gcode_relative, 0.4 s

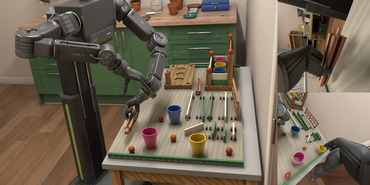R 481 -281 319, 0 1 -100, 77 64 0, 81, tips 13 -10 103, 18 89 104, 3 90 105, -11 90 102, -24 88 86. L 330 -129 78, 16 -59 -79, 96 27 -1, 21, tips 14 -19 106, 17 -53 106, 3 -53 107, -8 -34 55, -18 -33 50. Base. Camera 1195 -1332 910, -50 75 -43, 85 51 -10

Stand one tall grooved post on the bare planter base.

T2 G91 G1 X18.5 Y14.1 Z34.4 A5.4 B1.8 C11.8 S6.1
